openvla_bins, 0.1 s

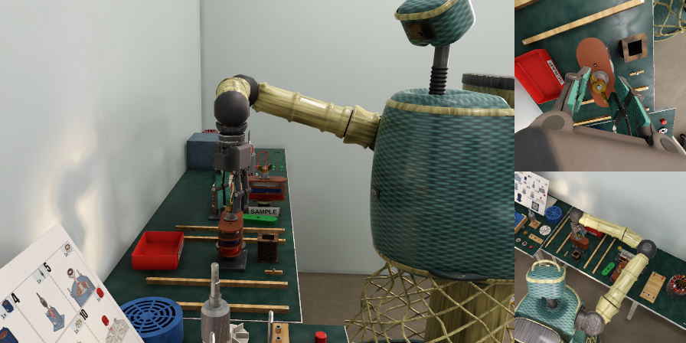R -64 75 1098, -2 96 27, 82 17 -55, 43. Base. Camera 534, 2 -96 -27

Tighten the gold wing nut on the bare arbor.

128 128 128 128 123 126 8 128 128 128
